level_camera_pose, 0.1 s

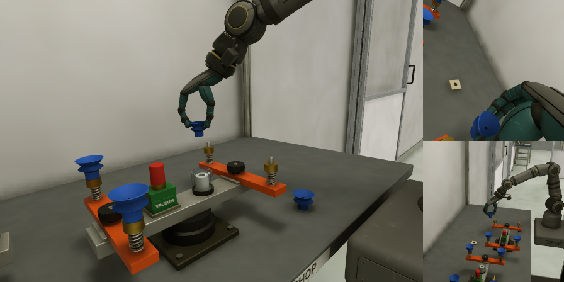R -35 83 522, -1 100 0, -93 -1 37, 32, tips 13 17 104, 17 61 105, 3 62 105. Base. Camera 247, -1 23 97, 100 6 0
R491521381499600500407499537032t500500500i500500500m500500500 B500500500

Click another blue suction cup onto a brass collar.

R496520374500600500408500539017t500513497i500491498m500495499
